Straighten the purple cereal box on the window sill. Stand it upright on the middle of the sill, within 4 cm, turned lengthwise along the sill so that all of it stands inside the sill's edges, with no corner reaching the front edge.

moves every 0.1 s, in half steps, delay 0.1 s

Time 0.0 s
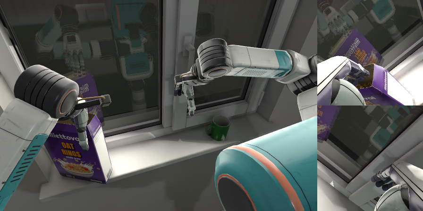C537 R521593379500600500468500595093t515490622i521603619m504605623r487605619l472601598e609565370 L449591342501600500533500406093t515510622i521397619m504395623r487394619l472398598e426591259

hold
R506500492 L500488500
R514500482 L498472499500502500500
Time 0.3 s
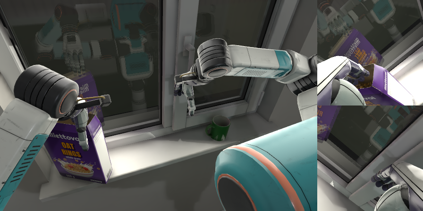C537 R522593378500600500468500595093t515490622i521603619m504605623r487605619l472601598e609565370 L449590342501600500533499406093t515510622i521397619m504395623r487394619l472398598e426590260

R531498472 L491466507500510500500
R550498467 L480468518498518499500
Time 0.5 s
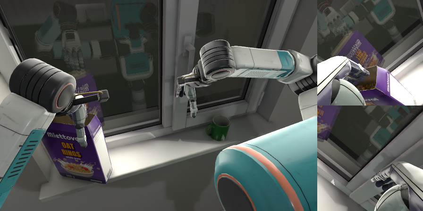C537 R523593377500600500468500595093t515490622i521603619m504605623r487605619l472601598e610565370 L449587342501600500531499405093t515510622i521397619m504395623r487394619l472398598e427590261

R568498476 L469478528497526501500
R583498493 L460492535497532501500
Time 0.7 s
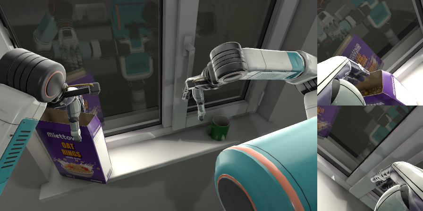C537 R530593373500600500468500595093t515490622i521603619m504605623r487605619l472601598e615564369 L446584345501600499523498403093t515510622i521397619m504395623r487394619l472398598e427588263

R593500506 L455502540497534501500
R594500513e592526482 L455504540497536501500
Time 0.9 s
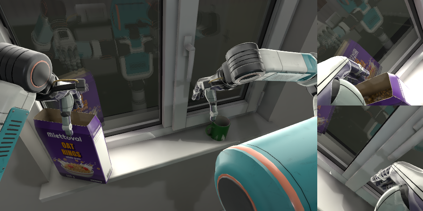C537 R539593373500600500468499595093t515490622i521603619m504605623r487605619l472601598e623566369 L441584349501600497510497401093t515510622i521397619m504395623r487394619l472398598e427588265

R593500515e588526476 L459502537497534501500
R591498516e587532473 L460502533497530501500
